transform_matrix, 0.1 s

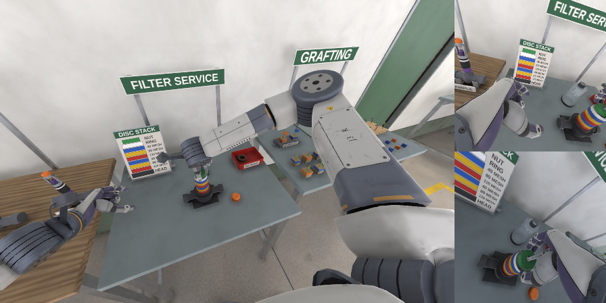R 560 -64 178, 0 0 -100, 97 -23 0, 49, tips 15 15 124, 24 79 125, 6 79 125, -10 41 65, -22 40 58. L 515 192 193, 26 -72 -64, -94 -33 -1, 49, tips 15 -3 124, 15 -90 126, 6 -43 74, -10 -40 66, -21 -39 60. Base. Camera 130 -29 649, 71 -26 -65, -34 -94 0
right matrix: 0.229 0.973 -0.003 0.560 0.973 -0.229 -0.003 -0.064 -0.004 -0.002 -1.000 0.178; gripper: 0.049; thumb: 0.015 0.015 0.124; index: 0.024 0.079 0.125; middle: 0.006 0.079 0.125; ring: -0.010 0.041 0.065; little: -0.022 0.040 0.058
left matrix: 0.209 -0.943 0.259 0.515 -0.607 -0.332 -0.722 0.192 0.767 -0.006 -0.642 0.193; gripper: 0.049; thumb: 0.015 -0.003 0.124; index: 0.015 -0.090 0.126; middle: 0.006 -0.043 0.074; ring: -0.010 -0.040 0.066; little: -0.021 -0.039 0.060
base: 0.000 0.000 0.000

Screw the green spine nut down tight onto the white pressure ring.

right matrix: -0.267 0.964 -0.001 0.560 0.964 0.267 0.005 -0.064 0.005 0.000 -1.000 0.178; thumb: 0.015 0.014 0.124; ring: -0.010 0.040 0.065
left matrix: 0.209 -0.943 0.259 0.515 -0.608 -0.333 -0.721 0.192 0.766 -0.006 -0.643 0.192; gripper: 0.048; thumb: 0.015 -0.002 0.124
